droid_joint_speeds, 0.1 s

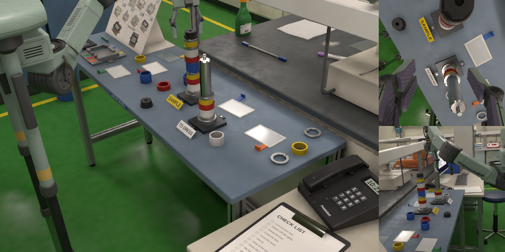R joints -34 120 69 89 62 111 50, 671 -132 313, 4 7 -100, 91 -41 1, 72. Torso joints 613. Base. Camera -83 -1357 843, 44 72 -53, 84 -55 -6

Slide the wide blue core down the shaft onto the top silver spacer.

[-0.54, -0.16, -0.21, -0.02, 0.08, 0.14, 0.53, 0.40, 0.000, 0.000, 0.000, 0.00]
